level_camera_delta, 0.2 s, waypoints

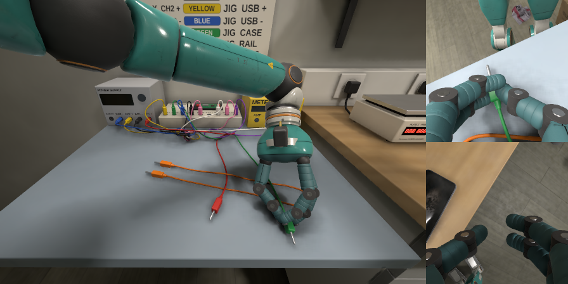R 523 34 53, 34 94 0, 56 -20 -80, 19, tips 0 -19 146, 12 18 147, -12 17 147. L 118 245 176, -4 75 -67, -89 28 37, 0, tips 0 7 143, 12 1 143, -12 -13 147. Base. Head 24 31. Camera 264, 0 52 86, 100 0 0

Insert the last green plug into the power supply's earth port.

R500500500500500500501t500500500i500500499m500500500 L500495500500500500500t500473482i500516490m500528485 B500500500 E499501
